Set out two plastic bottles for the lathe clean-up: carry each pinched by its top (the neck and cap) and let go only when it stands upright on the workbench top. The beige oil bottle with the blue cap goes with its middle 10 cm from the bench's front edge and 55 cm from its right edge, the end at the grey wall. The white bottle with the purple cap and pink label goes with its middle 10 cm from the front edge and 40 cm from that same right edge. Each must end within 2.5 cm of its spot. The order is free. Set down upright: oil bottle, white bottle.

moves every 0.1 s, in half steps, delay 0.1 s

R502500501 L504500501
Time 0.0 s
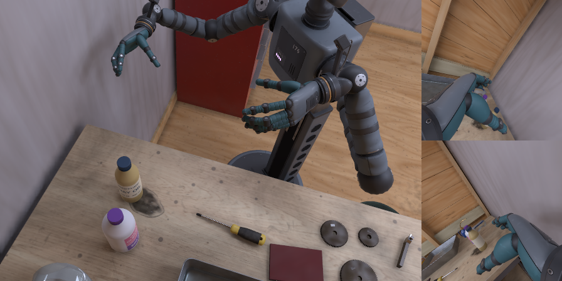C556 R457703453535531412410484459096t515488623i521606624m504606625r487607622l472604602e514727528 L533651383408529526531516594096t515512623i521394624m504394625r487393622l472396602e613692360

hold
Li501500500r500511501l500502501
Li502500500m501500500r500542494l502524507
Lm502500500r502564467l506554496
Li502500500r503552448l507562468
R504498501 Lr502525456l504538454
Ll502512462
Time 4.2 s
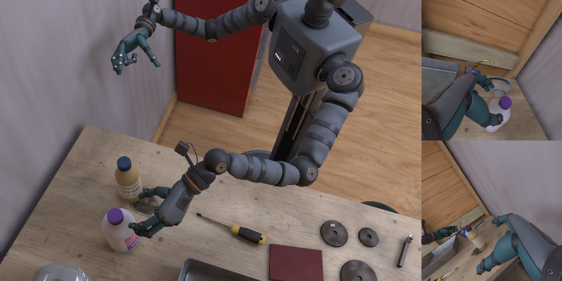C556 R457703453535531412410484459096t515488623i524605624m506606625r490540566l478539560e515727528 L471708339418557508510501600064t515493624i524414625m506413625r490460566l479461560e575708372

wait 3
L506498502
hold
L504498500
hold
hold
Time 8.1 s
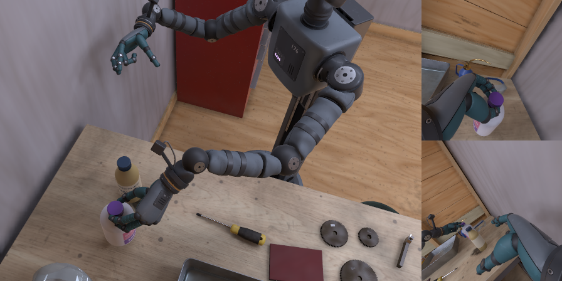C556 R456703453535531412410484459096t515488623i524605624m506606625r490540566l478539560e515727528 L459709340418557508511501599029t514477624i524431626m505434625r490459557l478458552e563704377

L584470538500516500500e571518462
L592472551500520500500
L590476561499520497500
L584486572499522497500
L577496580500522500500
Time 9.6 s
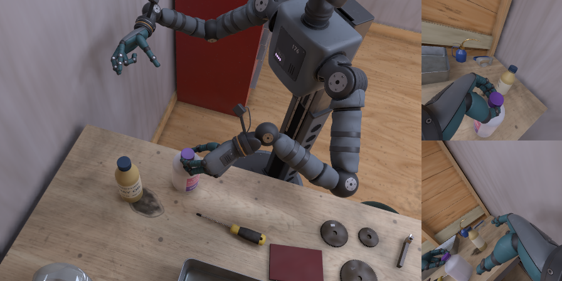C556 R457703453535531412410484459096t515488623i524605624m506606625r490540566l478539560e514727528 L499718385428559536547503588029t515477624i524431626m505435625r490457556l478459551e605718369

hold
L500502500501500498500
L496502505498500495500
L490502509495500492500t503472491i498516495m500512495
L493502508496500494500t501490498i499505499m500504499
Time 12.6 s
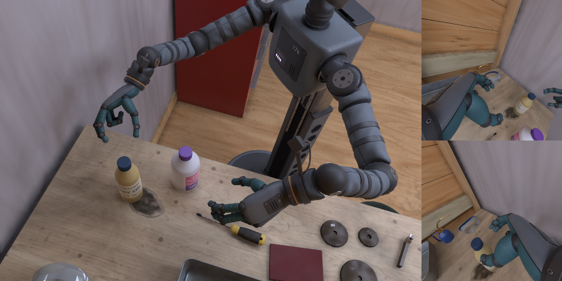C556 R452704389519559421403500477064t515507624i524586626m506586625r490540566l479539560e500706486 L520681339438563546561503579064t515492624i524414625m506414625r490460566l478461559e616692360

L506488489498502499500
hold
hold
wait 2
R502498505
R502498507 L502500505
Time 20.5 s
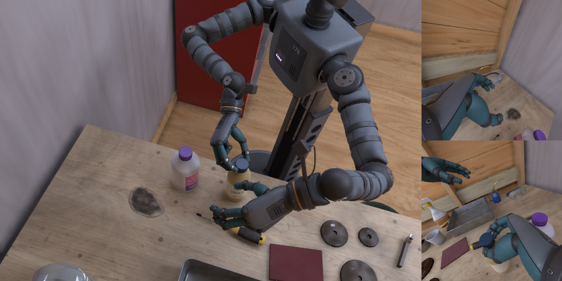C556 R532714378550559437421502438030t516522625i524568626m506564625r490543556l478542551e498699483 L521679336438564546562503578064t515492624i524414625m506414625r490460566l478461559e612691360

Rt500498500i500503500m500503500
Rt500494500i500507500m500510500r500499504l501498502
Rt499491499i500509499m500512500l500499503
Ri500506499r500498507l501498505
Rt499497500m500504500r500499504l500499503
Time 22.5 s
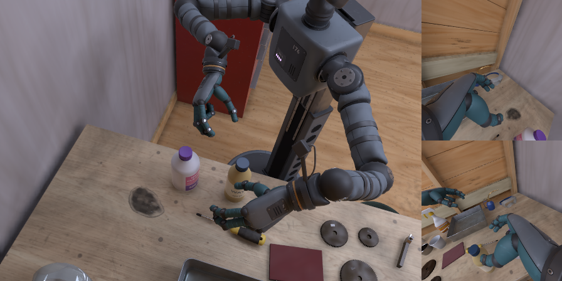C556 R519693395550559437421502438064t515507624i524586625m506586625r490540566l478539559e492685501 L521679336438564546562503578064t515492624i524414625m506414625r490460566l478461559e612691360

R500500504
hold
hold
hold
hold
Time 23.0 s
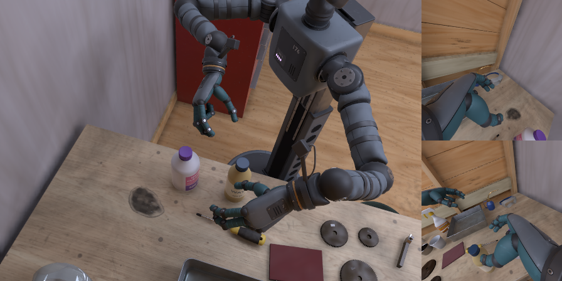C556 R519693395550559437421502438064t515507624i524586625m506586625r490540566l478539559e492685501 L521679336438564546562503578064t515492624i524414625m506414625r490460566l478461559e612691360

hold
hold
hold
hold
hold
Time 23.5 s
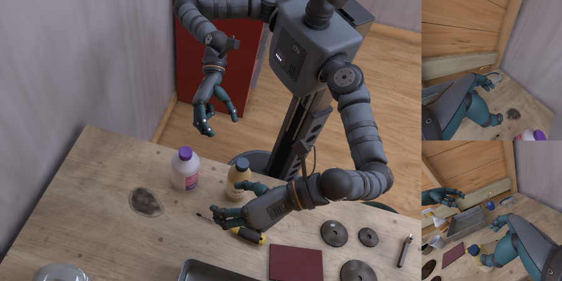C556 R519693395550559437421502438064t515507624i524586625m506586625r490540566l478539559e492685501 L521679336438564546562503578064t515492624i524414625m506414625r490460566l478461559e612691360

done
